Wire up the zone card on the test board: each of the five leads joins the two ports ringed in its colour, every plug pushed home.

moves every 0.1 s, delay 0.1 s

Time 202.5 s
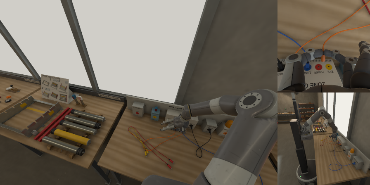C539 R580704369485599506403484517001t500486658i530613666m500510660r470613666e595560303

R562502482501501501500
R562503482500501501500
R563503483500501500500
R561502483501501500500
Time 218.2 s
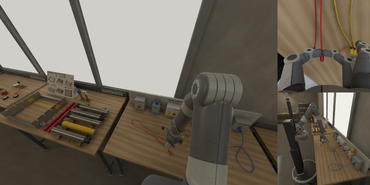C539 R564708345506600505571492570000t500482658i530605671m500506660r470605671e555546309

R510492525495464502500i500501499r500502499
R511495527496463501500i500503498r500503498
R511498528496463500500i500504498r500504497
R511500528496464499500i500505497r500504497
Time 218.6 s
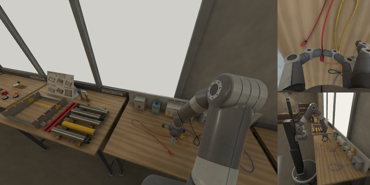C539 R568703355502600501526498597000t500482658i530606670m500506660r470607670e567548307

R512502529496464499500i500504498r500504497e520518512
R512502530496463498500i500503498r500504498e517520514
R512503530497463497500i500502498r500503498
R511504531497464497500
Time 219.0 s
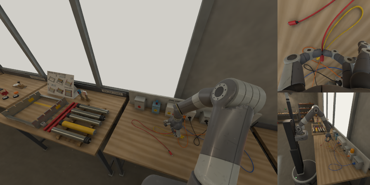C539 R573704368504600496470505595000t500482658i530612667m500506660r470611667e576556312

R511505532497464496500
R512506533498463496500
R512508534499463496500
R513509534500464495500
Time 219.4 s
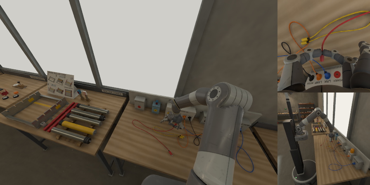C539 R579706382512599496424512564000t500482658i530612666m500506660r470613666e579564319

R512510533500471496500
R510510530500480497500
R508510524501489498500
R506508518
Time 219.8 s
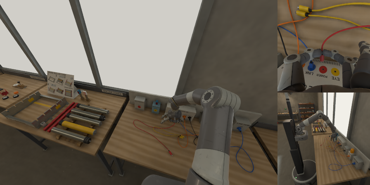C539 R584711397518598501405517525000t500482658i530613666m500506660r470613666e580574326

R503504509i500501500
Ri500499501r500499501
R500500500i500497502r500497502
Ri500495503r500495503
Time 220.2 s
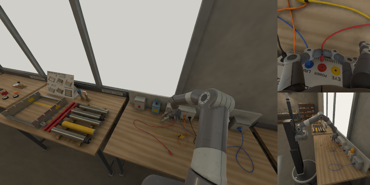C539 R586713402519598502404518522000t500482658i530613666m500506660r470613666e580578328

R500500501500499500500i500495503r500495503
R500497506500498500500i500496503r500496503
R500495511501498500500
R500497511
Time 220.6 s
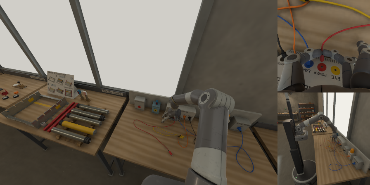C539 R586712403519598503404518521000t500482658i530608669m500506660r470608669e580578328

R502499509500499500500
R502499507
R501499505
R499499504
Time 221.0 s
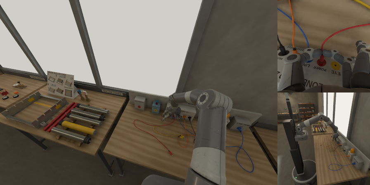C539 R587711407518598503403518519000t500482658i530607670m500506660r470607670e580580329

R498498504
Ri500501499r500501499
Ri500502498r500502498
Ri500504498r500504498
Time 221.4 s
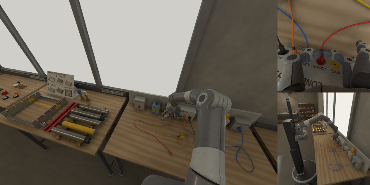C539 R586711408518598503403518519000t500482658i530607670m500506660r470607670e580580330

Ri500504497r500504497
R500499503i500504498r500504498
R500499504r500503498
R500498505i500502499
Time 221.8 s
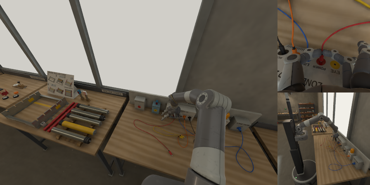C539 R586711408518598503403517519000t500482658i530611667m500506660r470611668e580580330

R501498507
R501498508
R502497510
R502497512
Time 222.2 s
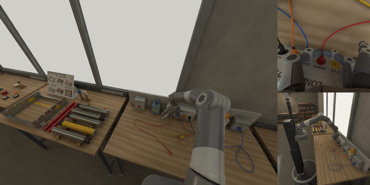C539 R586711409518598503404517520000t500482658i530613667m500506660r470613666e580581331

R502497512501499500500
hold
hold
R501498504
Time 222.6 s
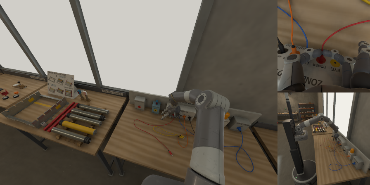C539 R586711410518598502404517520000t500482658i530613667m500506660r470613666e580582331

R500499501i500501499r500501499
R501499500t500502498i500504497m500499498r500503497
R502499499t500499499i500508493m500507499r500508494
R500498493t500497500i500511491m500513500r500511492
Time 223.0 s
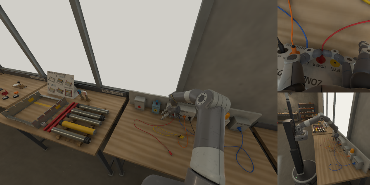C539 R586711409518598503403517520000t500482658i530614666m500506660r470614665e580581330

R498496486t500496501m500513501e504489492
R497492480t500497500m500508501
R497488478
R497484479500502500500t500499500r500502498
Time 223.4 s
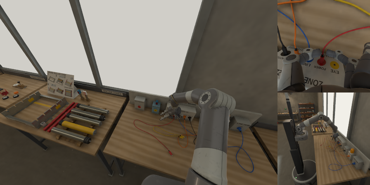C539 R586709404518598504403517519015t500480658i530624657m500518660r470623658e581576327

R497482479499505501500
R499483477499517503500
R502486473500530505500
R505490473501536505500
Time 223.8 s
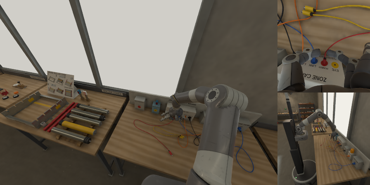C539 R585702394517599502406516531017t500479658i530624657m500519660r470623659e581567320

R506494475501537505500
R506497476502537505500
R507498476502538505500
R508498477503537504500e506489485
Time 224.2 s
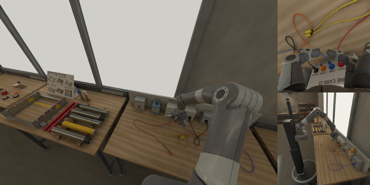C539 R587699383509600497437508577017t500479658i530625657m500519660r470623659e582560314

R508500478504537503500
R508501478504537503500
R507502479504537502500
R507504480505537501500r500503497
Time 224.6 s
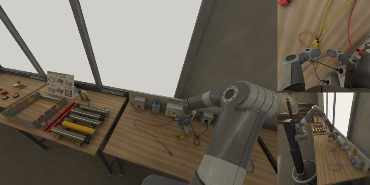C539 R590698373502600500490500600017t500479658i530625657m500519660r470623659e583555308

R506505482505535501500
R505509484504529500500
R504513488503522499500
R502509494501512500500
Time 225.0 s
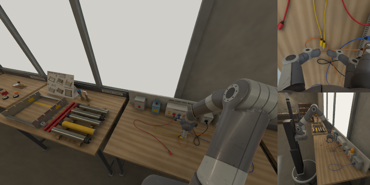C539 R593701365503600506542493591017t500479658i530625657m500519660r470623659e579551305

R501503499500503500500
hold
hold
R497510495499497501500
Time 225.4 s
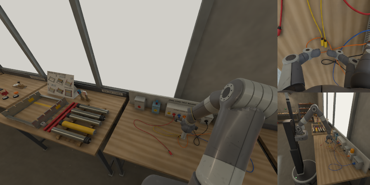C539 R593703363504600507551492586017t500479658i530625657m500519660r470622659e578551306

R495520490497494501500
R495525490497493501500
R496525493497494502500
R498523496498496501500
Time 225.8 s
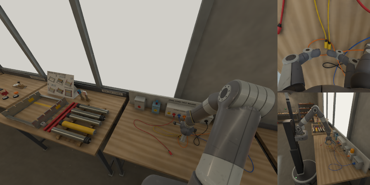C539 R592711360502600504545495589017t500479658i530625657m500519660r470622659e580555310

R500518499
R500512500
R500507500
R500504500
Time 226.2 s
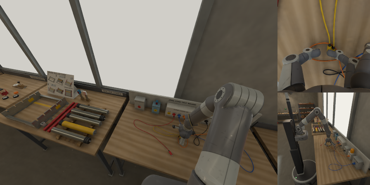C539 R591719359501600502542498591017t500479658i530625657m500519660r470622659e582561314

R501501499
R502500493
R504500487
R505500485
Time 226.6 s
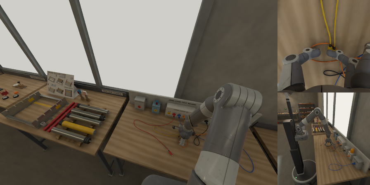C539 R592720358501600502542497591017t500479658i530625657m500519660r470622659e583561315

R505500485
R505500485
R505499485
R503492491
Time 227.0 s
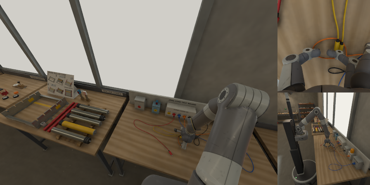C539 R594720351501600502542497591017t500479658i530625657m500519660r470622659e584560312

R501485497
R500479501
R501475503501500500500
R502471506502500500500
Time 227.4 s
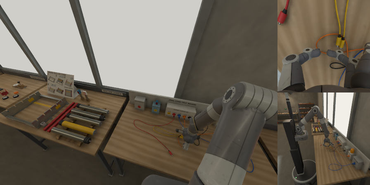C539 R595714349501600503542497591017t500479658i530625657m500519660r470622659e584555307

R503471509502500499500
R504482510502500499500
R503496509502500499500
R502502505
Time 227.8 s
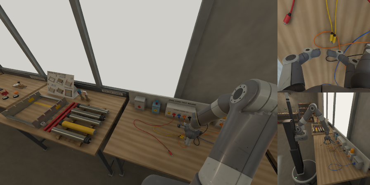C539 R596703353503600506542493591017t500479658i530625657m500519660r470622659e581549300

hold
R500500500
hold
R497501501
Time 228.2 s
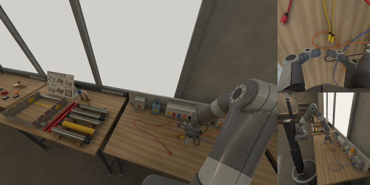C539 R596703354503600507542492591017t500479658i530625657m500519660r470622659e581549301

R482508508499495500500e498505509
R466515514498491501500e493511519
R462519516498489501500e489514525
R466521515498488500500e490515525
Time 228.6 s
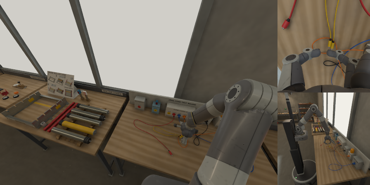C539 R589707357502600506535494593017t500479658i530625657m500519660r470622659e580552306

R474522511498489500500e493517523
R481522508499490501500e496517520
R490520504500494501500
R497518501500498500500
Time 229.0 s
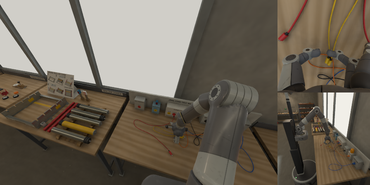C539 R577717362501600503519497598017t500479658i530625657m500519660r470622659e576559316

R500513500
R501507499
R500503499
R499501499
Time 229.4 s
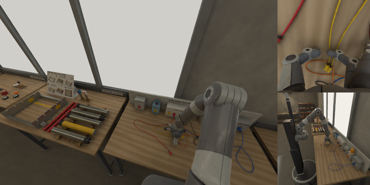C539 R576723362501600503517497598017t500479658i530625657m500519660r470622659e576563320

R492501498
R485501496
R481500495
R481500495
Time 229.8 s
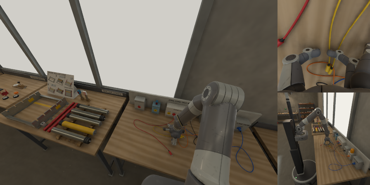C539 R573723361501600503517497598017t500479658i530625657m500519660r470622659e573563321

R483501495
R486501495
R486500495m500500501
R486500494
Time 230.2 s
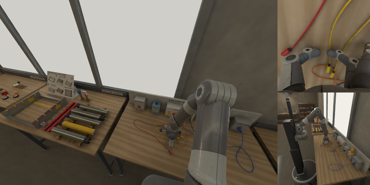C539 R566723359501600503517497598017t500479658i530625657m500519660r470622659e568562322

R487500494
R488499495
R492493497
R498486499
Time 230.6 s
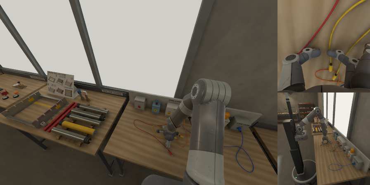C539 R560723357501600503517497598017t500479658i530625657m500519660r470622659e563560322

R503479501500498500500
R508476502500496500500
R516473507501491501500
R524472510502486501500
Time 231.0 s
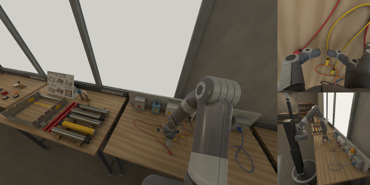C539 R560714357501600503514497599017t500479658i530625657m500519661r470622659e564554316

R530473511502484500500
R530479512502484500500
R524491510502487500500
R517502507502491500500
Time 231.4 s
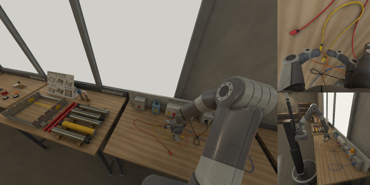C539 R572703362499600507491493599017t500479658i530625657m500519661r470622659e576550306

R508505504501495500500
hold
hold
hold
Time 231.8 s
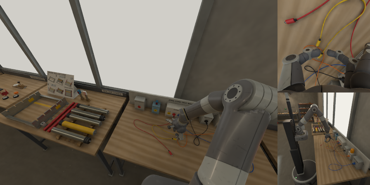C539 R577704364499600508482492598017t500479658i530625657m500519661r470622659e580552305

R497507497500508500500
R494516495500515500500
R493520494500516500500
R495521495500516500500
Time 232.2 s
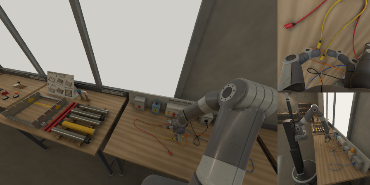C539 R575707363499600508493492599017t500479658i530625657m500519661r470622659e578553308

R497523496500517500500
R497523497500516500500
R497520498500509500500
R499517499
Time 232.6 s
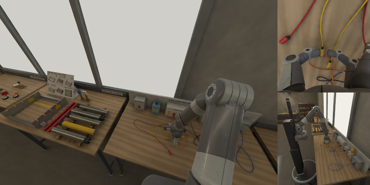C539 R574717361501600507519492598017t500479658i530625657m500519661r470622659e572558316

R500512500
R501507500
R500504500
hold
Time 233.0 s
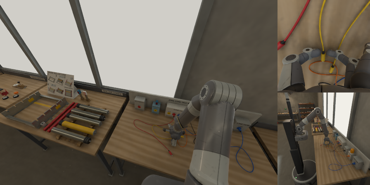C539 R573723361501600507521492598017t500479658i530625657m500519661r470622659e571562320

hold
Rt500504500m500495499r500502498
Rm500494499
R500501500t500504501
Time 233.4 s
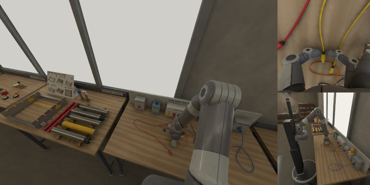C539 R573723361501600508521492598013t500480657i530625657m500517660r470622660e571562321

Rt500504500m500495500r500503497
Rm500496500
Rt500503500m500496500
Rt500504500m500495500
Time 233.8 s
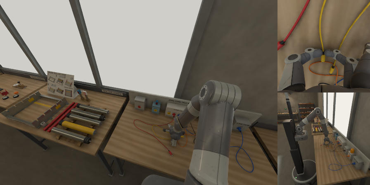C539 R573723361501600508521492598004t500484657i530625657m500511660r470621660e571562321

Rt500501500i500499501m500497499r500503497
Rt500504497i500494505m500492495r500500499
Rt500508496i500493506m500486492r500497503
R500500500t500509495i500492506m500485491r500494505
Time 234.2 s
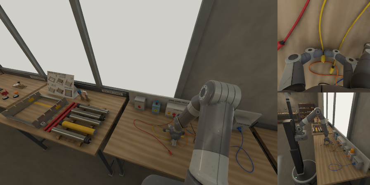C539 R573723361501600508521492598001t500485657i530622659m500510660r470618662e571562321

R500497500t500508496i500492506m500486492r500494505
R500493500t500506497i500492506m500489494r500494505
R500487500t500504498i500492505m500493497r500497502
R500482500t500503499i500492505m500496498r500501499
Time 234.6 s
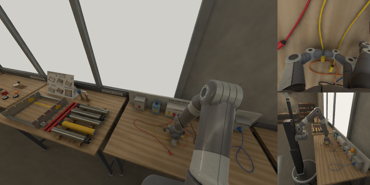C539 R573721361501600508521492598000t500486657i530612667m500509659r470612668e571561319

R500480500i500498501m500495498r500505496
R500481500i500503499r500507494
R500489500i500505497r500508494
hold
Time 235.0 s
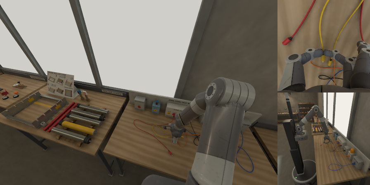C539 R573713361501600508520492598000t500486658i530611668m500509660r470611668e571555314

Ri500502498
hold
R500498499r500503497
R498490495
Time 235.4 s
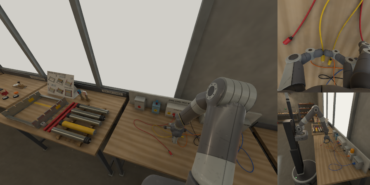C539 R573713361501600508521492598000t500486658i530613666m500509660r470616665e571555313

R496481492499496500500
R495479499497483499500e508490484
R495482511495470498500
R497490523494464498500
